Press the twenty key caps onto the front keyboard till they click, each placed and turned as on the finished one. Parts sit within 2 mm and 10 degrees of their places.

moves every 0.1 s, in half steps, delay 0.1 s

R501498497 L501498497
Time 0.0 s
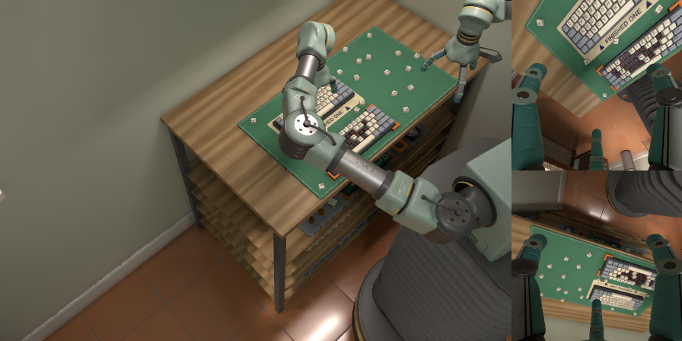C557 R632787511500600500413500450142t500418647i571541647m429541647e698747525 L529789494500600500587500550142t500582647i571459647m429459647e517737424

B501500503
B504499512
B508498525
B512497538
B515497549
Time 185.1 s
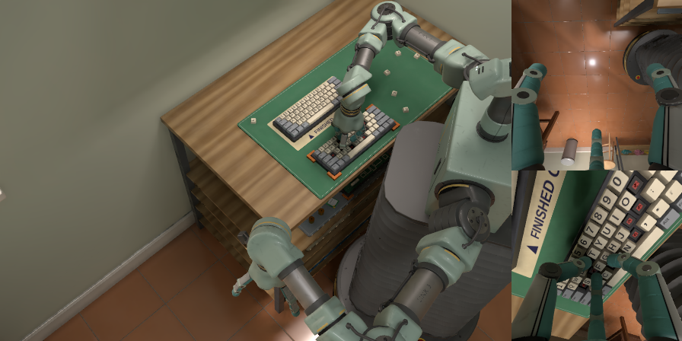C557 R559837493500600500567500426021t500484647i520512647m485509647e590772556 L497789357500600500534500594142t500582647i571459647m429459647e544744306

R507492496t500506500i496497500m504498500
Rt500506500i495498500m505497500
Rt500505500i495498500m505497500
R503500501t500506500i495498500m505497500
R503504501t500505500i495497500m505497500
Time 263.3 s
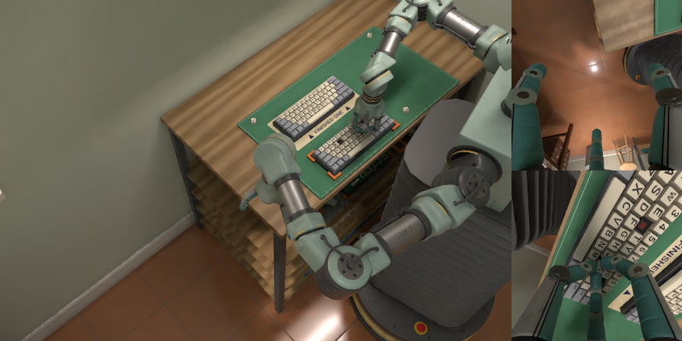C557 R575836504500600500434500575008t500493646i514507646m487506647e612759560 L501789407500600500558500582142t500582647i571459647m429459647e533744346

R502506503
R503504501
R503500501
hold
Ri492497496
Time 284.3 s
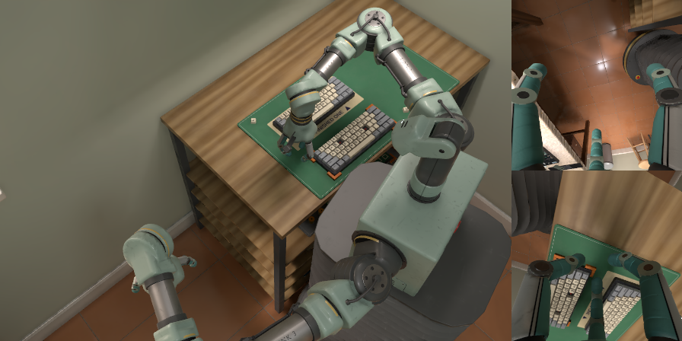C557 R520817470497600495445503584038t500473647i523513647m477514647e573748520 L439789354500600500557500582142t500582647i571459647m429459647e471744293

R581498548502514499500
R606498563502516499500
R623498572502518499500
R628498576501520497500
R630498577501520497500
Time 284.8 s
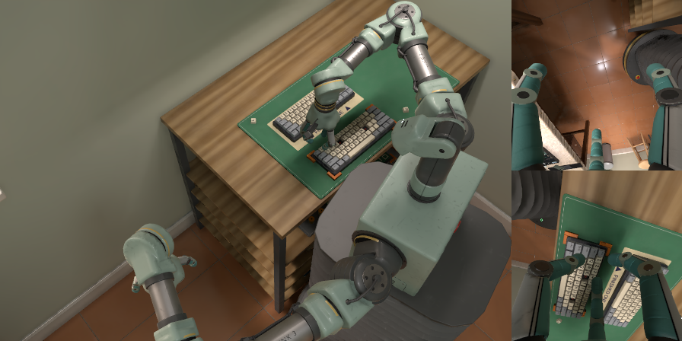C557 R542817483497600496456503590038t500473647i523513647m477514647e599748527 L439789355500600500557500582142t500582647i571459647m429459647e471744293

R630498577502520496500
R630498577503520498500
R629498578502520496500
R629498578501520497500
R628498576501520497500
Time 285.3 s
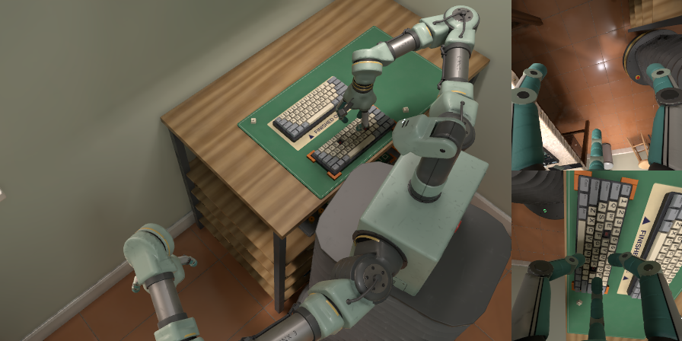C557 R569817500498600497470502595038t500473647i523513647m477514647e638754522 L439789355500600500557500582142t500582647i571459647m429459647e471744294

R629506575503520498500
R629516575503520498500
R630542577503520498500
R628568576502520496500e594546420
R621590573502520496500e576540428
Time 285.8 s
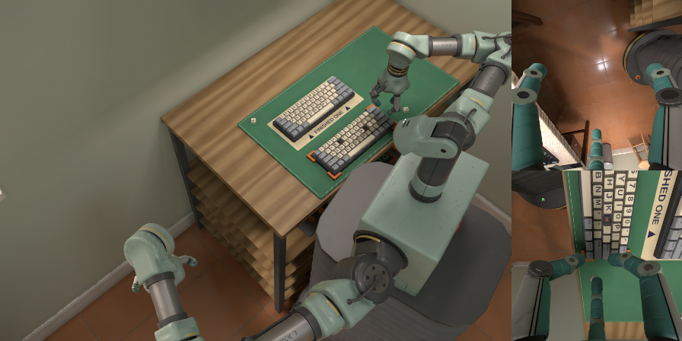C557 R597823518499600498485501599038t500473647i523513647m477514647e667764504 L439789355500600500557500582142t500582647i571459647m429459647e471744294

R609598564503518498500
R586588549503514498500
R559564533
R531536517502504499500
hold
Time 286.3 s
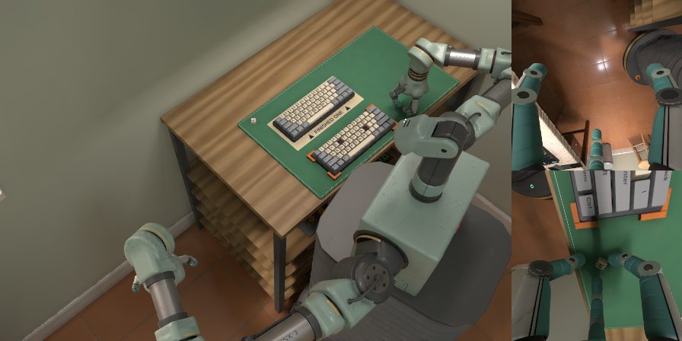C557 R614841528500600499494500600038t500473647i523513647m477514647e675768495 L439789355500600500557500582142t500582647i571459647m429459647e471744294

hold
hold
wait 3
R498496497
hold
hold
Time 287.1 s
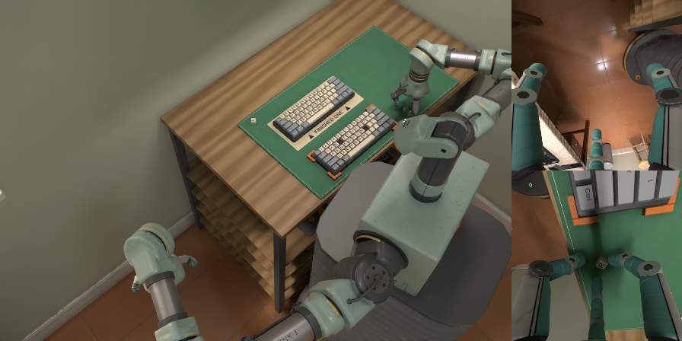C557 R614841528500600500494500600038t500473647i523513647m477514647e675768495 L439789355500600500557500582142t500582647i571459647m429459647e471744294

hold
R502512499500498500500t500502500i498499500m502498500
R502524499t500505500i495498500m504497500
R502522499500498500500m504497500
Rt500505500i495497500m505497500
Rt500505500i496497500m505497500
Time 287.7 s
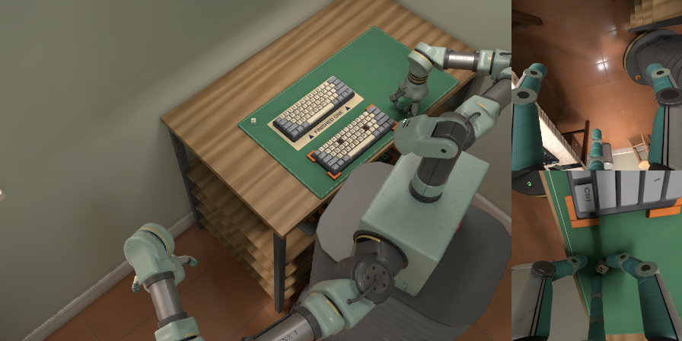C557 R614844528500600500493500600029t500477647i519512647m480511647e674768496 L439789355500600500557500582142t500582647i571459647m429459647e471744294

Rt500505500i496497500m505497500
Rt500505500i495497500m505497500
Rt500505500i495497500m505497500
Rt500505500i495497500m505497500
Rt500505500i500500499m501500499
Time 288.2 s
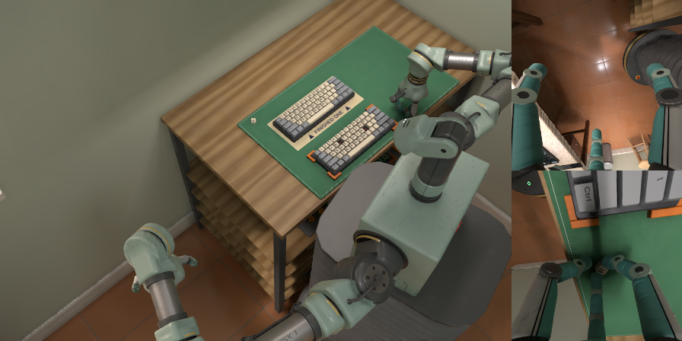C557 R614844528500600500493500600015t500485647i514508647m486507647e675768496 L439789355500600500557500582142t500582647i571459647m429459647e471744294

R502500499t500505500i500501499
Rt500505500
Rt500505500
R499494498t500505500
R499474498t500501499i497499499m503499499
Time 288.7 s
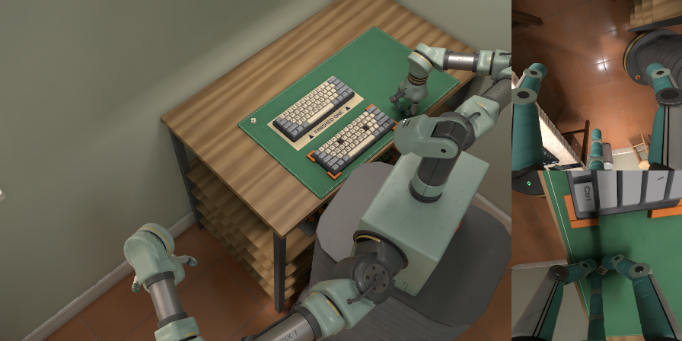C557 R614845528500600500493500600011t500493647i515508647m486507647e674768496 L439789355500600500557500582142t500582647i571459647m429459647e471744294

R495450496500504500500t500503498i493497497m507497497e506502494
R485432490500518500500t500503497i492496496m508496496
R472430484500536500500i492496496
R452450473500558500500
R436474466500576500500
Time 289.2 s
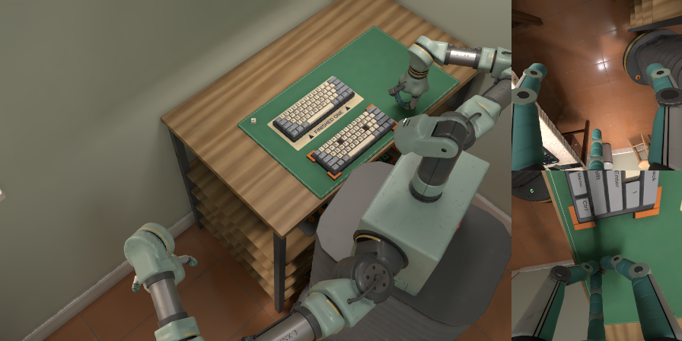C557 R611834526500600500506500600007t500495645i514506646m487506646e674768497 L439789355500600500557500582142t500582647i571459647m429459647e471744294

R426492460500588500500i492498497e455498547
R423498459500594500500m507498497e445492553
R422498457500596500500e438478557
R422496457500598500500e429466560
R422496457500598500500e422458561
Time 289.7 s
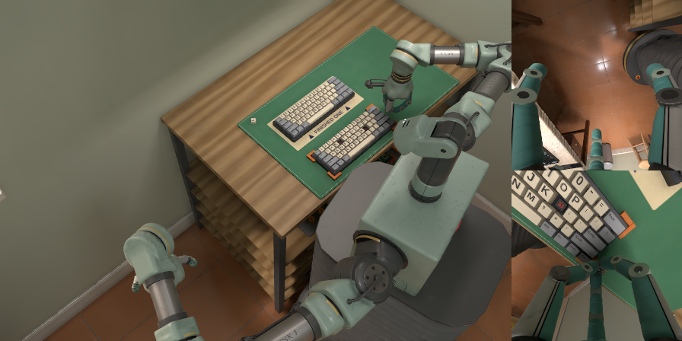C557 R595832518500600500566500575007t500495645i514507646m487506646e662764508 L439789355500600500557500582142t500582647i571459647m429459647e471744294

R421498456500598500500t500502499e416460558
R419498457501596502500
R421500456501596502500
R420498458501598502500
R422498457500598500500
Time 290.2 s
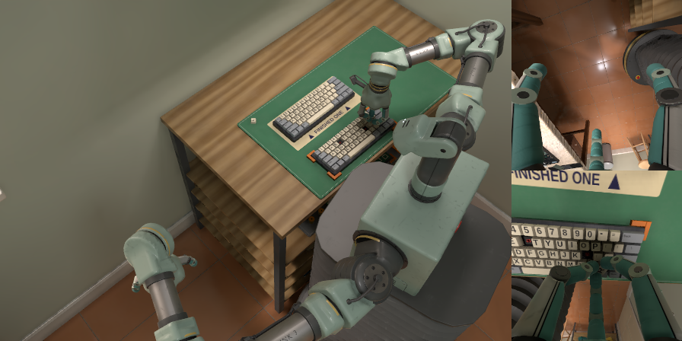C557 R577832509500600500599500512007t500495645i514507646m487506646e642756520 L439789355500600500557500582142t500582647i571459647m429459647e471744294

R420496458500598500500
R422498457501596502500m508498497
R426504460499592503500
R434512462499584503500
R449516472498564501500
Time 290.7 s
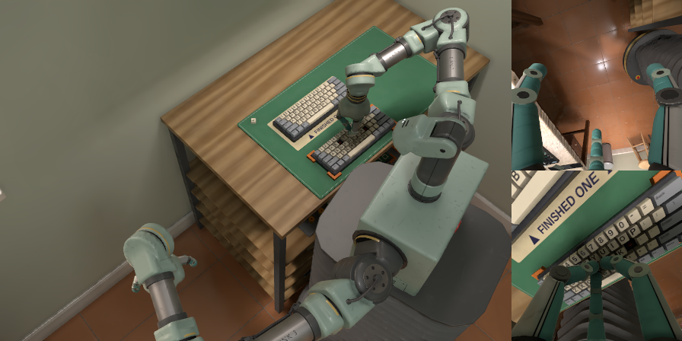C557 R560833500500600500583500444007t500495645i514507646m487506646e620755526 L439789355500600500557500582142t500582647i571459647m429459647e471744294

R466516481500544500500
R483512491500524500500
hold
R502500499
hold
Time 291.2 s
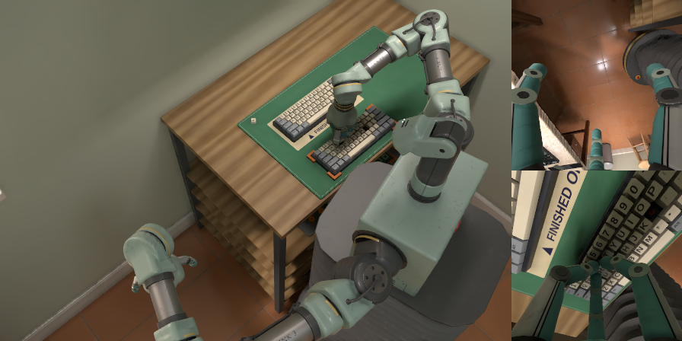C557 R554836497500600500566500425007t500495645i514507646m487506646e614757527 L439789355500600500557500582142t500582647i571459647m429459647e471744294

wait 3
R503498501
hold
hold
R502502499
R502506499
R502508499t500502500
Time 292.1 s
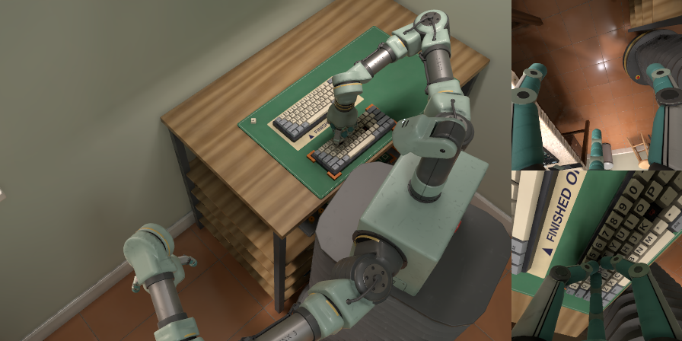C557 R554836497500600500566500425007t500495645i514507646m487506646e614758527 L439789355500600500557500582142t500582647i571459647m429459647e471744294

R502508499
hold
Rt500502499
hold
hold
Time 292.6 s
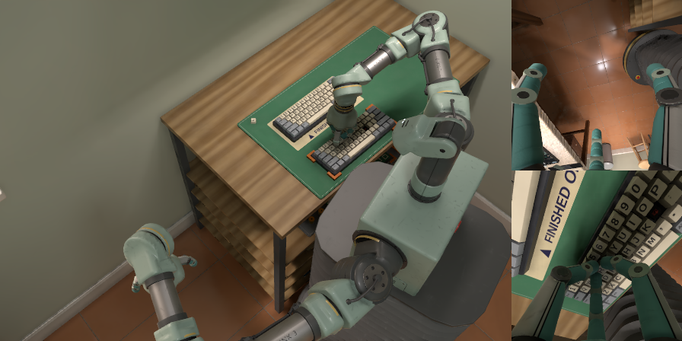C557 R554837497500600500566500425007t500495646i514507646m487506646e614758527 L439789355500600500557500582142t500582647i571459647m429459647e471744294

Rt500501499i496499498m504499498
Rt500500501i499500500m500499500
Rt500498500i501501500m499501500
Rt500497500i502501500m498502500
Rt500496500i504502500m497502500
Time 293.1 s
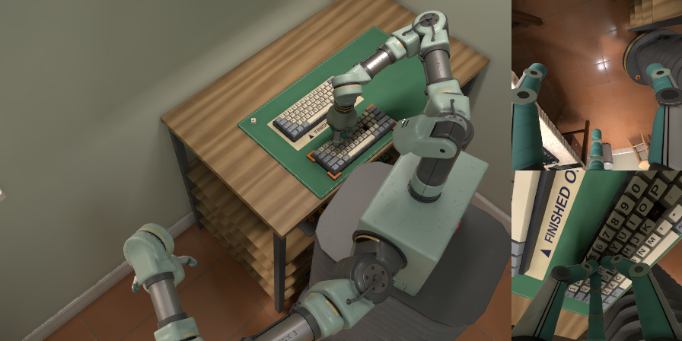C557 R554837497500600500566500425010t500493646i515507647m485507646e614758527 L439789355500600500557500582142t500582647i571459647m429459647e471744294

Rt500488500i507504500m493505500
Rt500488500i505504500m495504500
Rt500491500i502502500m498502500
Rm501500500
Ri498499500
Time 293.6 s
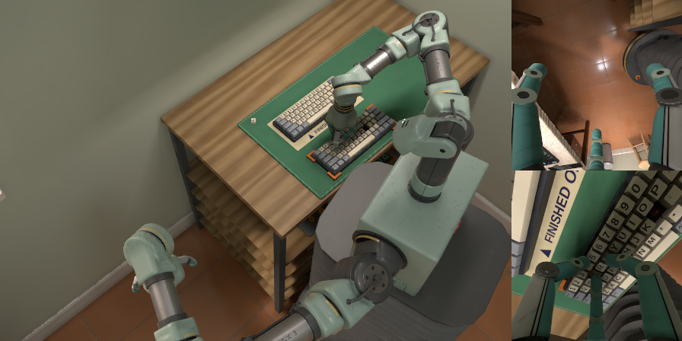C557 R554837497500600500566500425026t500480646i520511646m481510646e614758527 L439789355500600500557500582142t500582647i571459647m429459647e471744294

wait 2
R509494495t500504500i496498500m504498500
R515488489i496498500
Ri496498500m504498500
R508492493t500504500i496498500m504498500
Ri496498500m504498500
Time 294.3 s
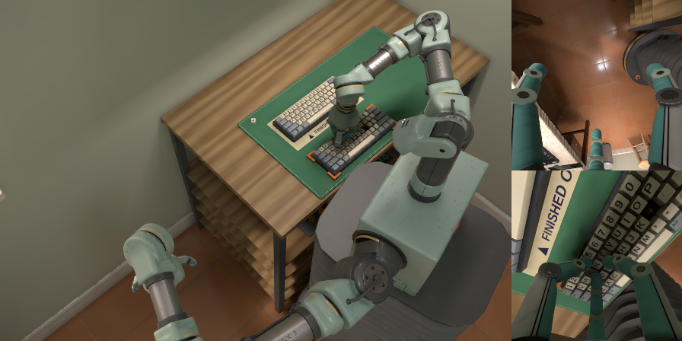C557 R555836495500600500566500425017t500484646i515508647m485508646e615758527 L439789355500600500557500582142t500582647i571459647m429459647e471744294

Rt500504500i496498500m504498500
R502500499t500504500i495498500m504498500
R502504499t500504500i495498500m504498500
R502512499t500504500i495498500m504498500
R502518499t500504501i495497500m504497500e489504502
